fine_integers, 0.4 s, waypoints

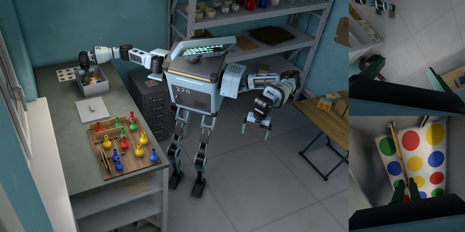R 73 -825 53, 0 0 -100, -77 64 0, 14. L 378 456 262, 0 0 -100, 0 100 0, 110. Base. Camera 1674 485 1376, -72 -27 -64, -38 93 3
7294,-82548,5321,13382,-28401,5,1422,37784,45585,26214,-2,-31408,-4,11000,0,0,0

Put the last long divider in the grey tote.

9275,-80252,10566,14675,-27765,28,1423,37790,45579,26189,-2,-31409,-5,11000,10,-7,3
